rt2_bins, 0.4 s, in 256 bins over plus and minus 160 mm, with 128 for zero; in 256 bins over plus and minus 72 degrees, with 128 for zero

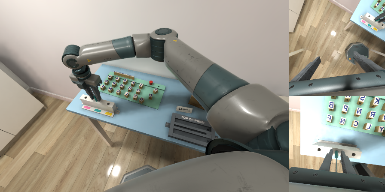R 585 90 98, 0 0 -100, -61 -80 0, 30. L 424 458 389, 0 0 -100, 0 -100 0, 128. Base. Camera 126 -23 633, 56 -21 -80, -35 -94 0

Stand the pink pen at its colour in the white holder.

0 128 128 155 128 128 128 195 128 128 128 128 128 128 0 128 128 128
